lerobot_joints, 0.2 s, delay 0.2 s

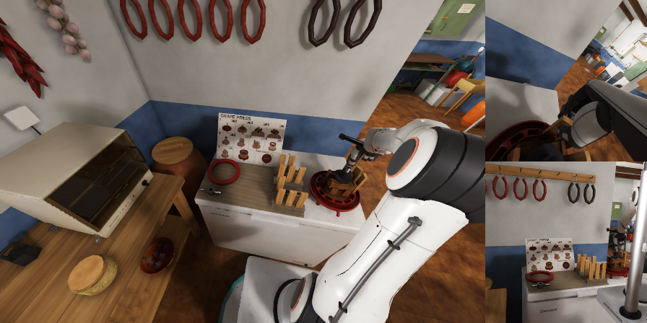R joints 23 20 102 -16 20 11, 687 -254 1036, 6 -1 -100, 87 -49 5, 8, tips 20 50 176, 33 80 178, 8 80 178, -14 61 80, -31 59 72. Torso joints 569. Base. Head 12 46. Camera 21 172 1637, 68 14 -72, 20 -98 0
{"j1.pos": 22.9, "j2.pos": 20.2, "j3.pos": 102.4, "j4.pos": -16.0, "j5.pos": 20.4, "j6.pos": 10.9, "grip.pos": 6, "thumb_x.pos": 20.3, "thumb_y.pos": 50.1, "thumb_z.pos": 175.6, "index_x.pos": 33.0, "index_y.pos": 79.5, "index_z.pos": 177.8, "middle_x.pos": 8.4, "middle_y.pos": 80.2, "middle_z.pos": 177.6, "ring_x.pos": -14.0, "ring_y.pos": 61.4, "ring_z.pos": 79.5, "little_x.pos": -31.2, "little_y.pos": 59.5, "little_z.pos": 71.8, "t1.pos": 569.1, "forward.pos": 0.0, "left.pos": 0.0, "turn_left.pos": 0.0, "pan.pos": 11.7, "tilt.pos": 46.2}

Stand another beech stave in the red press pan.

{"j1.pos": 22.9, "j2.pos": 20.9, "j3.pos": 103.0, "j4.pos": -16.4, "j5.pos": 18.8, "j6.pos": 12.3, "grip.pos": 0, "thumb_x.pos": 23.4, "thumb_y.pos": 69.1, "thumb_z.pos": 169.5, "index_x.pos": 31.1, "index_y.pos": 69.7, "index_z.pos": 174.0, "middle_x.pos": 8.2, "middle_y.pos": 70.7, "middle_z.pos": 173.7, "ring_x.pos": -14.2, "ring_y.pos": 61.7, "ring_z.pos": 79.4, "little_x.pos": -30.4, "little_y.pos": 58.7, "little_z.pos": 72.6, "t1.pos": 569.1, "forward.pos": 0.0, "left.pos": 0.0, "turn_left.pos": 0.0, "pan.pos": 11.7, "tilt.pos": 46.2}
